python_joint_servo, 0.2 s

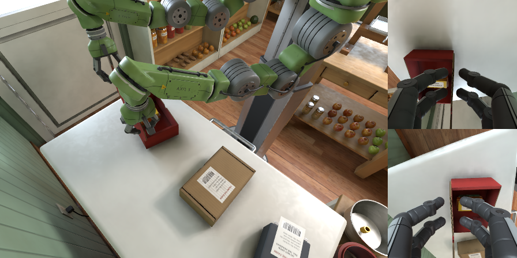R joints -1 52 38 18 72 -143 -126, 671 -127 1082, -5 26 -97, -99 -14 2, 24, tips 19 -20 147, 18 20 147, -18 20 146, -18 -20 147. L joints 1 32 62 21 77 -148 -106, 633 143 1083, 2 -26 -97, 99 14 -2, 16, tips 18 17 146, 18 -14 145, -18 -15 145, -18 15 146. Torso joints 743. Base. Camera 656 571 1623, -27 -52 -81, -92 39 5
right.servo_j([-0.010, 0.915, 0.666, 0.309, 1.256, -2.494, -2.197])
right.gripper.move(0.024)
right.move_thumb(0.019, -0.020, 0.147)
right.move_index(0.018, 0.020, 0.147)
right.move_middle(-0.018, 0.020, 0.146)
right.move_ring(-0.018, -0.020, 0.147)
left.servo_j([0.019, 0.550, 1.082, 0.368, 1.340, -2.586, -1.854])
left.gripper.move(0.016)
left.move_thumb(0.018, 0.017, 0.146)
left.move_index(0.018, -0.014, 0.145)
left.move_middle(-0.018, -0.015, 0.145)
left.move_ring(-0.018, 0.015, 0.146)
torso.move(0.743)
base.move(0.000, 0.000, 0.000)

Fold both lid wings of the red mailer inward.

right.servo_j([-0.011, 0.906, 0.679, 0.310, 1.263, -2.501, -2.189])
right.move_thumb(0.019, -0.020, 0.146)
right.move_index(0.018, 0.020, 0.146)
right.move_middle(-0.018, 0.020, 0.147)
left.servo_j([0.019, 0.545, 1.092, 0.369, 1.342, -2.590, -1.850])
left.gripper.move(0.026)
left.move_thumb(0.018, 0.021, 0.147)
left.move_index(0.018, -0.021, 0.146)
left.move_middle(-0.018, -0.022, 0.147)
left.move_ring(-0.018, 0.021, 0.147)
torso.move(0.742)
